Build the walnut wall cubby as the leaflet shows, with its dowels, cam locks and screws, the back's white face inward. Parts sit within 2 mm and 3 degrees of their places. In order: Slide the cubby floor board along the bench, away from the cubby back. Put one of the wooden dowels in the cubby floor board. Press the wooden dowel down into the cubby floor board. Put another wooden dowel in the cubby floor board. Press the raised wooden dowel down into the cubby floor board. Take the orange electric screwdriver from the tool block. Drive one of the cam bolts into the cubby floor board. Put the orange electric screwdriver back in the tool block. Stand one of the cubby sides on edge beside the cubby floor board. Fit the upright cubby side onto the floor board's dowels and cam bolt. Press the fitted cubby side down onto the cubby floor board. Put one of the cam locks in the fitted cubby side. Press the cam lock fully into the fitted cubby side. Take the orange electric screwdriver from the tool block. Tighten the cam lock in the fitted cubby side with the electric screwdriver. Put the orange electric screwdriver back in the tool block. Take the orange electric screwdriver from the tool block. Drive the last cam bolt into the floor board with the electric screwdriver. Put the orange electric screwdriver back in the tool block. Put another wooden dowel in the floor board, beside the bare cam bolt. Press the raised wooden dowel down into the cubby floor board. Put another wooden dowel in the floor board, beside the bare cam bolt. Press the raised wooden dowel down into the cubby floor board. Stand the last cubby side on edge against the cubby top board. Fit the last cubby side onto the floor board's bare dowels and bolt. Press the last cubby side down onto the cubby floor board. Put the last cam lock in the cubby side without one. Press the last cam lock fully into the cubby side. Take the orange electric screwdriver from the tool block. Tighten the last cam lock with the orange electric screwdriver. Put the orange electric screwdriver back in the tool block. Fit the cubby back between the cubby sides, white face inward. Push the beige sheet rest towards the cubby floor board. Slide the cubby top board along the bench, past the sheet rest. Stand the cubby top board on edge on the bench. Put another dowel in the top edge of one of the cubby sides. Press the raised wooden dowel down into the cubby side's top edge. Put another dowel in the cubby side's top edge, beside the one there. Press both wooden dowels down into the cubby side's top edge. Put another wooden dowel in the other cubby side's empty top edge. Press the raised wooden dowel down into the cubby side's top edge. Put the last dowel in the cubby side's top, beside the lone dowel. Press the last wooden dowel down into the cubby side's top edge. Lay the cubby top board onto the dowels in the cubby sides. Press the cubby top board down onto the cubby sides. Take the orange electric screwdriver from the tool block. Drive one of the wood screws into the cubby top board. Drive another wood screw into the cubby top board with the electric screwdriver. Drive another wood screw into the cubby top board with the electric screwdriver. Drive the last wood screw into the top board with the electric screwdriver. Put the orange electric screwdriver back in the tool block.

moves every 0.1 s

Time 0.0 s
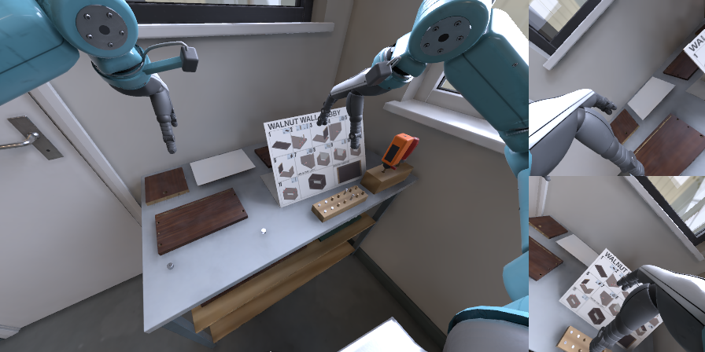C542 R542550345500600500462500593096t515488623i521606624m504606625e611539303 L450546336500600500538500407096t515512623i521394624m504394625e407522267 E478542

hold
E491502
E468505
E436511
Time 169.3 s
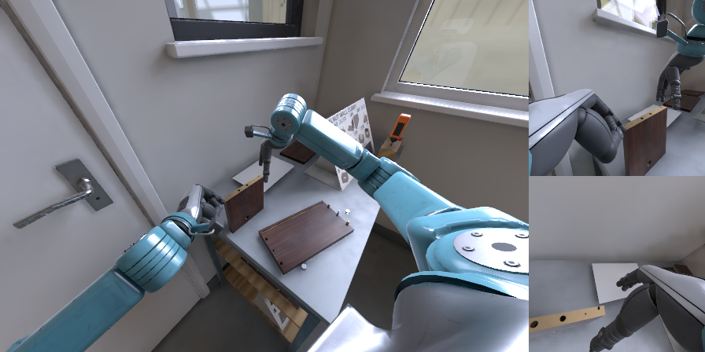C539 R499587365484597480489519598095t515493624i521601625m504604625e572569330 L470588330544571555550531419000t521456580i518452625m506457574e411588236 E465539

R495490495502493499500t500515501i500488500m500487500 L482499494495499505500
R491486491504488499500t500513500i500488500m500487500 L471497490492499508500
R488484488505485498500t500513500i500487500m500488500 L463495486490499509500e474476494
R487486486506483498500t500513500i500487500m500488500 L459493482488500511500
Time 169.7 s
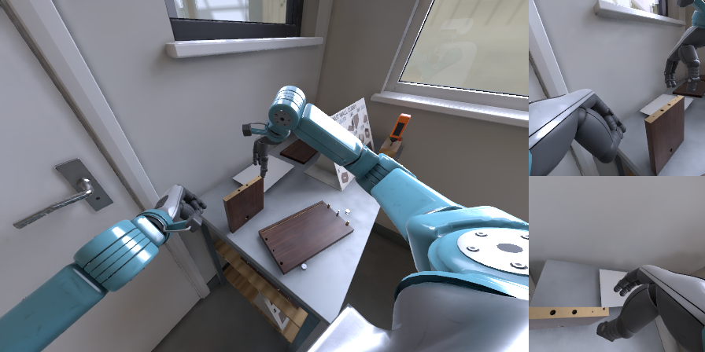C539 R495582362489598484472513595060t515510624i521584625m504587625e570567331 L457587325534581547548527417000t521456580i518452625m506457574e404582234 E465539

R487489485506483498500t500506500i500489500m500488500 L458491478487500511500
R487494485506482498500t500504500i500495500m500490500 L460490474486501511500
R486496486506482498500t500503500i500497500m500495500 L462489471486501511500
R487498486506482498500m500497500 L464487469487501511500e477471485
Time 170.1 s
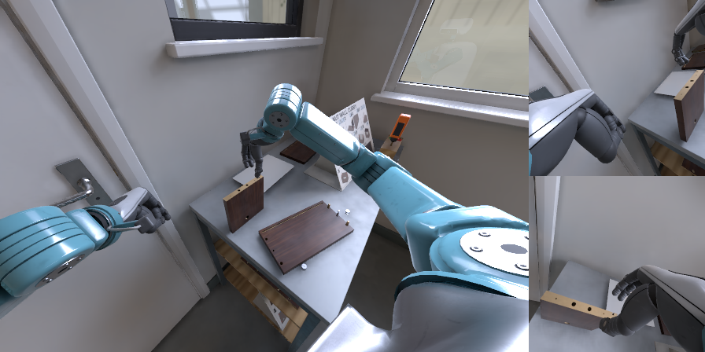C539 R491579356495599490452506587046t515516624i521577625m504576625e568567332 L442584315523592532544519412000t521456580i518452625m506457574e393571229 E465539

R487498486506482499500t500503500i500497500 L467486467487502511500e479471484
R487498486505483499500t501515497i500488498m500494499 L470484465487503510500e482473483
R488499487505484498500t500504500i500497500m500499500 L472484464487503509500e485475482
R491507490504488499500t500497500i500503500m500501500 L475485464488503509500
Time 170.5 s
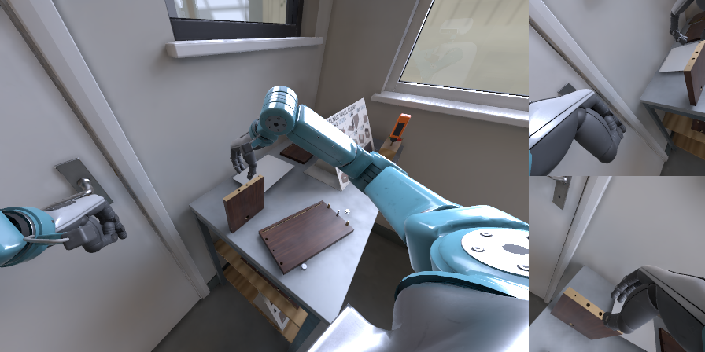C539 R485579350500600499430501571032t516524624i521570625m504573625e566567332 L427577297508599512538508408000t521456580i518452625m506457574e385559221 E465539

R495515494502493499500i500507501 L479486467489503508500
R498516497501497500500 L485490474491502506500
R499511499 L490493483493501504500
R500505500500500500500 L495496491496501502500
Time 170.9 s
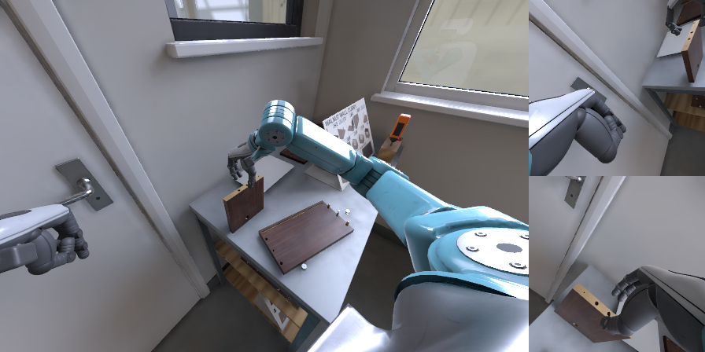C539 R484584349500600500427500568042t515518624i521575625m504575625e567569331 L421573287501600501535501406000t521456580i518452625m506457574e382553215 E465539

hold
L499500500
hold
hold
hold
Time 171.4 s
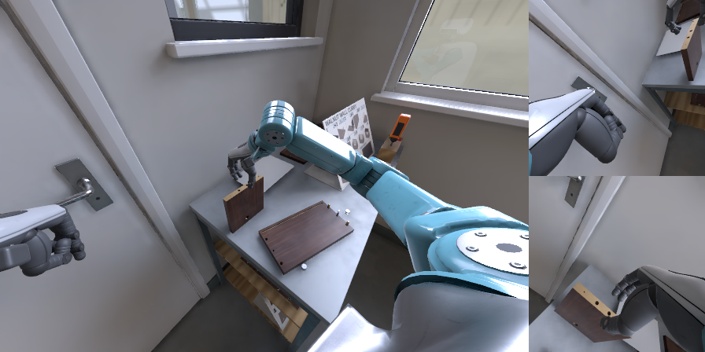C539 R484584349500600500427500568042t515518624i521575625m504575625e567569331 L421573286500600500535500406000t521456580i518452625m506457574e382553215 E465539

R500507500
R500515500
R501521500
R501523500e508506495
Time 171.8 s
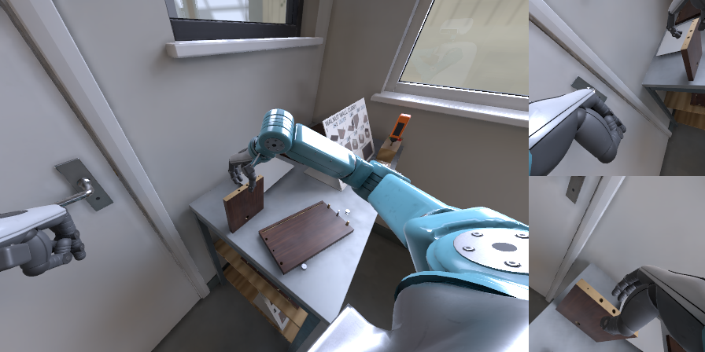C539 R484590349500600500427500568042t515518624i521575625m504575625e569571330 L421573286500600500535500406000t521456580i518452625m506457574e382553215 E465539

R500521500e507505496
R500517500
R500510500
hold
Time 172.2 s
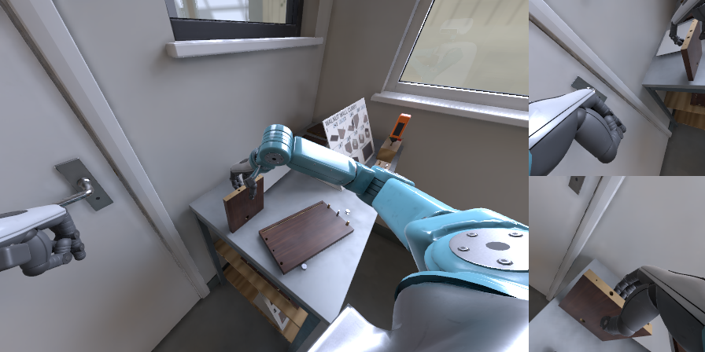C539 R484596349500600500427500568042t515518624i521575625m504575625e571573328 L421573286500600500535500406000t521456580i518452625m506457574e382553215 E465539

hold
hold
Rt500504500i500495500m500496500
hold
Rt500504500i500495500m500496500
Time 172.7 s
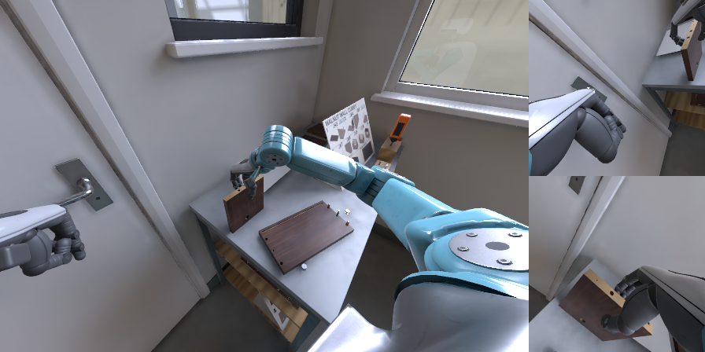C539 R484597349500600500427500568035t516521624i521571625m504572625e571573328 L421573286500600500535500406000t521456580i518452625m506457574e382553215 E465539

Rt500503500i500495500m500496500
Rt500503500i500495500m500496500
Rt500503500i500495500m500496500
Rt499503500i500495500m500496500
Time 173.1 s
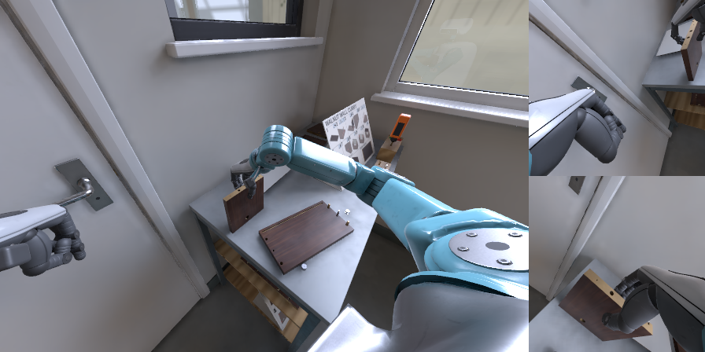C539 R484597349500600500427500568026t516525624i521565625m504567625e571573328 L421573286500600500535500406000t521456580i518452625m506457574e382553215 E465539

Rt499503500i500495500m500496500
Rt500503500i500495500m500496500
Rt500504500i500495500m500496500
Ri500495500m500496500
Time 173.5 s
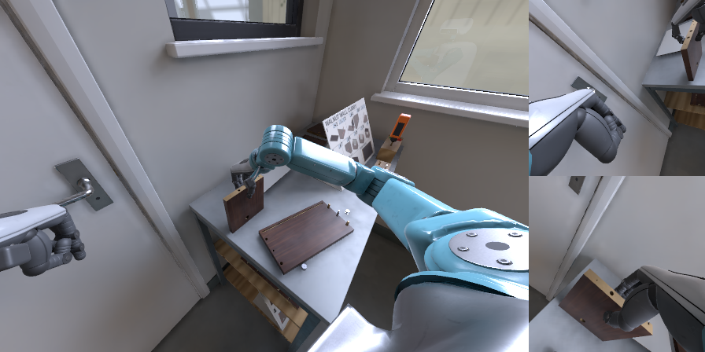C539 R484597349500600500427500568017t515529624i521559626m504562625e571573328 L421573286500600500535500406000t521456580i518452625m506457574e382553215 E465539

Rt500504500i500494500m500496500
Rt500504500i500499499m500496500
Rt500499500i500500499m500495500
Rm500495500
